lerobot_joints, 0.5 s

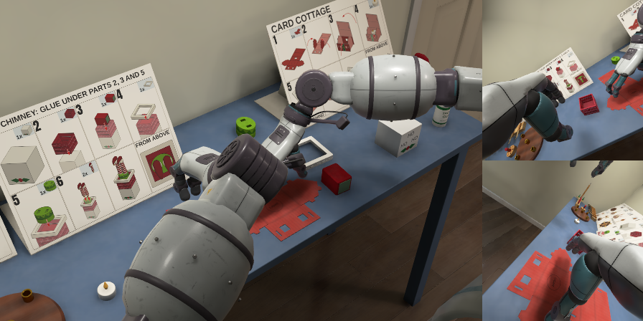R joints 101 37 -83 84 106 -60 -52, 769 -57 61, 0 1 -100, 0 100 1, 119, tips 22 -27 144, 30 145 143, 6 147 143. L joints 86 59 -50 133 43 -88 62, 658 212 255, 18 0 -98, -98 0 -18, 59, tips 21 -19 153, 30 -98 155, 6 -98 155. Torso joints 433. Base. Camera -2 645 1021, 60 -47 -64, -61 -79 0
{"right_j1.pos": 101.0, "right_j2.pos": 36.8, "right_j3.pos": -82.5, "right_j4.pos": 83.7, "right_j5.pos": 106.0, "right_j6.pos": -60.1, "right_j7.pos": -52.1, "right_grip.pos": 100, "right_thumb_x.pos": 21.6, "right_thumb_y.pos": -27.2, "right_thumb_z.pos": 144.0, "right_index_x.pos": 29.8, "right_index_y.pos": 144.7, "right_index_z.pos": 143.1, "right_middle_x.pos": 5.7, "right_middle_y.pos": 147.2, "right_middle_z.pos": 142.9, "left_j1.pos": 85.8, "left_j2.pos": 59.2, "left_j3.pos": -50.4, "left_j4.pos": 133.3, "left_j5.pos": 43.0, "left_j6.pos": -87.6, "left_j7.pos": 61.6, "left_grip.pos": 49, "left_thumb_x.pos": 21.1, "left_thumb_y.pos": -19.0, "left_thumb_z.pos": 153.4, "left_index_x.pos": 29.7, "left_index_y.pos": -98.1, "left_index_z.pos": 154.8, "left_middle_x.pos": 6.0, "left_middle_y.pos": -98.1, "left_middle_z.pos": 154.5, "t1.pos": 432.5, "forward.pos": 0.0, "left.pos": 0.0, "turn_left.pos": 0.0}

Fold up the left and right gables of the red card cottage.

{"right_j1.pos": 97.3, "right_j2.pos": 36.0, "right_j3.pos": -83.6, "right_j4.pos": 81.2, "right_j5.pos": 105.6, "right_j6.pos": -56.9, "right_j7.pos": -55.9, "right_grip.pos": 100, "right_thumb_x.pos": 21.6, "right_thumb_y.pos": -31.4, "right_thumb_z.pos": 141.7, "right_index_x.pos": 29.8, "right_index_y.pos": 147.4, "right_index_z.pos": 142.3, "right_middle_x.pos": 6.2, "right_middle_y.pos": 147.7, "right_middle_z.pos": 143.0, "left_j1.pos": 73.5, "left_j2.pos": 59.4, "left_j3.pos": -56.9, "left_j4.pos": 137.6, "left_j5.pos": 21.6, "left_j6.pos": -81.2, "left_j7.pos": 69.5, "left_grip.pos": 45, "left_thumb_x.pos": 21.3, "left_thumb_y.pos": -20.1, "left_thumb_z.pos": 153.3, "left_index_x.pos": 29.6, "left_index_y.pos": -94.1, "left_index_z.pos": 154.7, "left_middle_x.pos": 5.9, "left_middle_y.pos": -94.3, "left_middle_z.pos": 154.0, "t1.pos": 433.1, "forward.pos": 0.0, "left.pos": 0.2, "turn_left.pos": 0.0}
